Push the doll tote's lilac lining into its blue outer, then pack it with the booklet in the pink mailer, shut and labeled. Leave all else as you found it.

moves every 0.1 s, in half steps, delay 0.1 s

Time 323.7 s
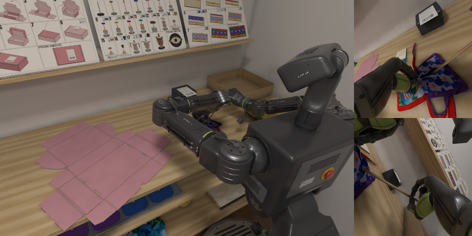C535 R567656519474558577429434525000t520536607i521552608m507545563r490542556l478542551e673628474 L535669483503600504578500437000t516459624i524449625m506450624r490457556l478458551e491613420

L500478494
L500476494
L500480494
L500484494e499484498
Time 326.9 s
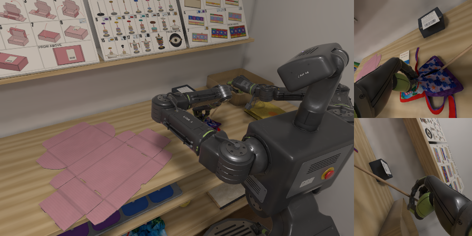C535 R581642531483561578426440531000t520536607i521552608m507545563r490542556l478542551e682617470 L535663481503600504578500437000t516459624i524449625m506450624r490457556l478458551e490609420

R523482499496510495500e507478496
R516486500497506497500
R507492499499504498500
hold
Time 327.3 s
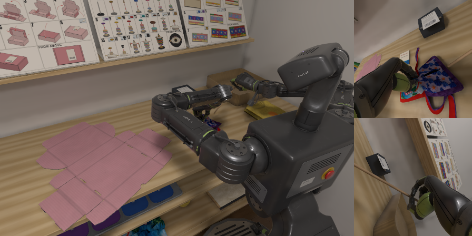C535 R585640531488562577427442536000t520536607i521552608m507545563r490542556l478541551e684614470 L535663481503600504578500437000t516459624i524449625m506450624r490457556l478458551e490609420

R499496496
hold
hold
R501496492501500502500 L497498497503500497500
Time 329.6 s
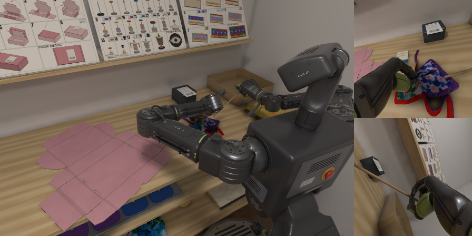C535 R588640516491552585436432535000t520536607i521552608m507545563r490542556l478541551e685620469 L533665479521594526578500437000t516459624i524449625m506450624r490457556l478458551e479616408

R489518491
R488520489
R487518490
R488516492
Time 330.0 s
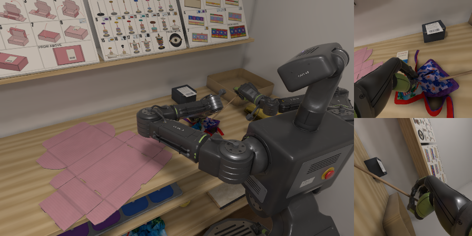C535 R586644515491552585436432535000t520536607i521552608m507545563r490542556l478542551e683622470 L533665479521594526578500438000t516459624i524449625m506450624r490457556l478458551e479616408

R489514491
R489512491
R488512492
R487510490
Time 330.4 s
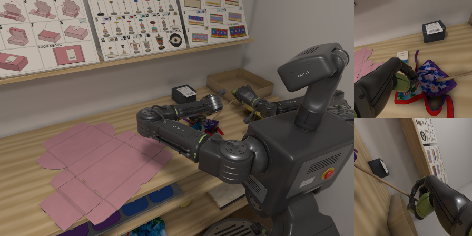C535 R583647513491552585436432535000t520536607i521552608m507545563r490542556l478542551e680625471 L533665479521594526578500437000t516459624i524449625m506450624r490457556l478458551e479616408

R487508490
R488504492
R487504490e484502509
R485502489e485498510
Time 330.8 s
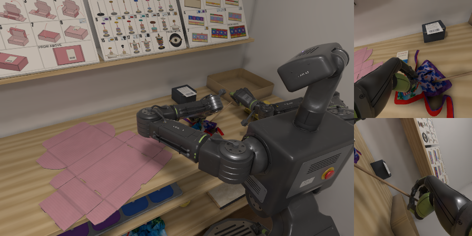C535 R580649512491552585436432535000t520536607i521552608m507545563r490542556l478542551e677627472 L533665479521594526578500437000t516459624i524449625m506450624r490457556l478458551e479616408

R487502490
R488502492
R492500494
R495498497
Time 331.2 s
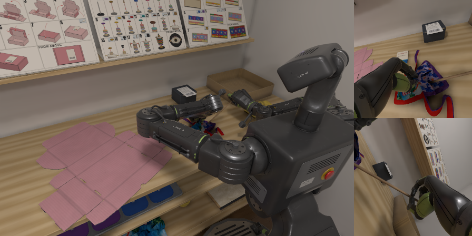C535 R578650510491552585436432535000t520536607i521552608m507545563r490542556l478542551e673627474 L533665479521594526578500437000t516459624i524449625m506450624r490457556l478458551e479616408

R497498497
hold
hold
R500500500498500504500
R497502503497500505500
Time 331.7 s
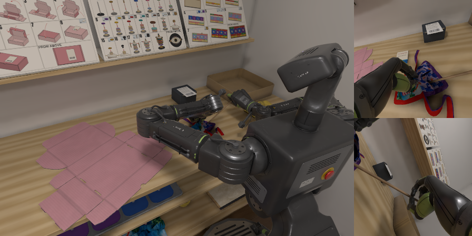C535 R577651510490552585436431535000t520536607i521552608m507545563r490542556l478541551e672628474 L533665479521594527578500437000t516459624i524449625m506450624r490457556l478458551e479616408

R495504504494500508500
R493506504493498511500
R492508499495498509500
R490506498497498505500
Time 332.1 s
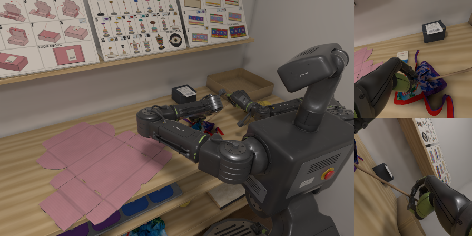C535 R576653511486555582441429538000t520536607i521552608m507545563r490542556l478541551e672629474 L533665479521594526578500438000t516459624i524449625m506450624r490457556l478458551e479616408

R488506495497498505500
R488506492497498505500
R488506492498498504500
R488506492498498504500
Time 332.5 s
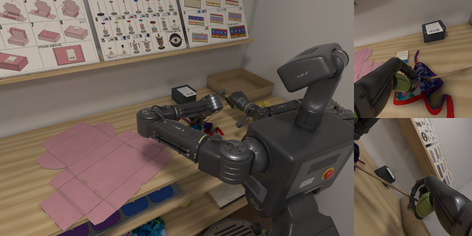C535 R573654510483556581443428538000t520536607i521552608m507545563r490542556l478542551e670631474 L533665479521594526578500438000t516459624i524449625m506450624r490457556l478458551e479616408

R488506492497498503500
R489506493497498503500
R491504495498498504500
R493502495
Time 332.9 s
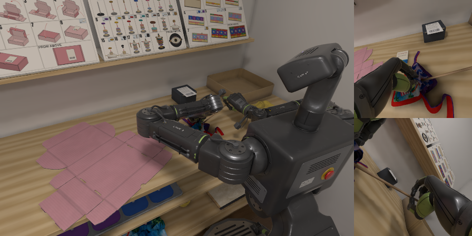C535 R570656509480558579444427539000t520536607i521552608m507545563r490542556l478541551e669633474 L533665479521594526578500438000t516459624i524449625m506450624r490457556l478458551e479616408

R496500495
hold
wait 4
R499500498498500501500
R496500498
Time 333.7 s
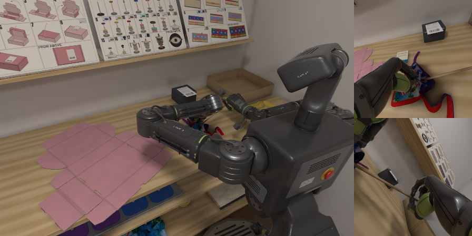C535 R570657508480558579445427539000t520536607i521552608m507545563r490542556l478541551e668633475 L533665479521594526578500438000t516459624i524449625m506450624r490457556l478458551e479616408

R493502495498498501500
R491504495498498501500
R489506493496498501500
R489504493496496501500e493496504
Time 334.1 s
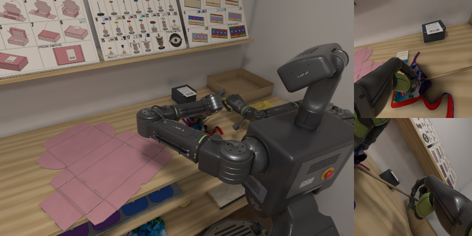C535 R568658508478559577445427540000t520536607i521552608m507545563r490542556l478541551e667634475 L533665479521594526578500438000t516459624i524449625m506450624r490457556l478458551e479616408

R491504495
R491504495498498501500
R491506495497498503500
R491506495497496503500
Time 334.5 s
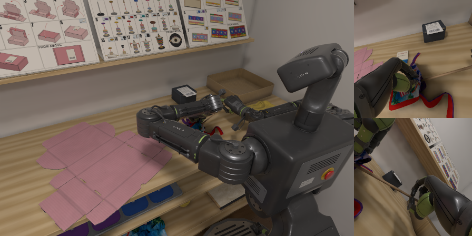C535 R566659507476560576445427540000t520536607i521552608m507545563r490542556l478541551e666634475 L533665479521594526578500438000t516459624i524449625m506450624r490457556l478458551e479616408

R491506495
R492504494497498503500
R492502494
R493502495498498501500
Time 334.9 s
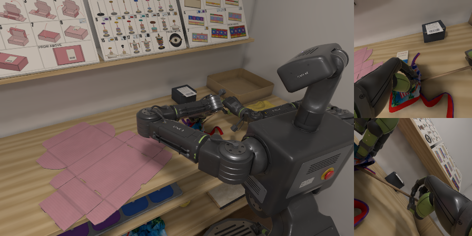C535 R564661506474562574445427541000t520536607i521552608m507545563r490542556l478541551e665635475 L533665479521594526578500438000t516459624i524449625m506450624r490457556l478458551e479616408

hold
hold
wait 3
R500500500497500503500
R500504500497498505500
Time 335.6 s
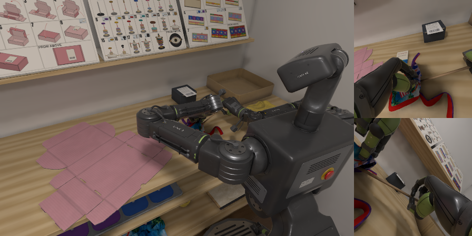C535 R563661506473562574445427541000t520536607i521552608m507545563r490542556l478542551e664635475 L533665479521594526578500437000t516459624i524449625m506450624r490457556l478458551e479616408

R501508502496496511500
R500510503493494514500
R498512501493496514500
R497510500495496512500
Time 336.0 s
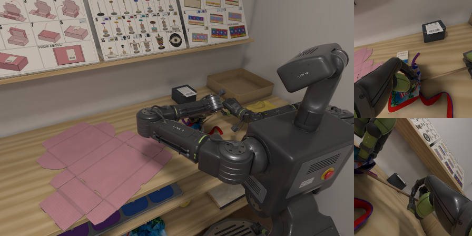C535 R563663506467563570449425542000t520536607i521552608m507545563r490542556l478541551e666637474 L533665479521594526578500437000t516459624i524449625m506450624r490457556l478458551e479616408

R493506495496496508500
R491506492497496505500e494498502
R487504490e490500503
R488502492497498503500
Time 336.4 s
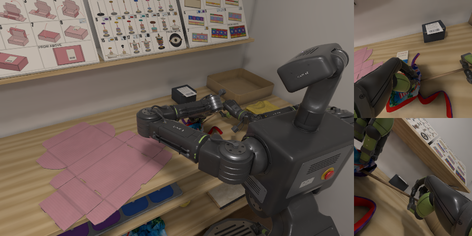C535 R561666506460563567453423544000t520536607i521552608m507545563r490542556l478542551e666639474 L533665479521594527578500438000t516459624i524449625m506450624r490457556l478458551e479616408

R489504491497498503500
R489502491497498503500
R491502492
R493500495498498501500
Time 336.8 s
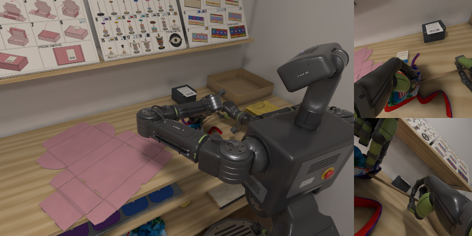C535 R558667504458563565454423545000t520536607i521552608m507545563r490542556l478542551e665640474 L533665479521594526578500438000t516459624i524449625m506450624r490457556l478458551e479616408

R497500497
hold
hold
hold
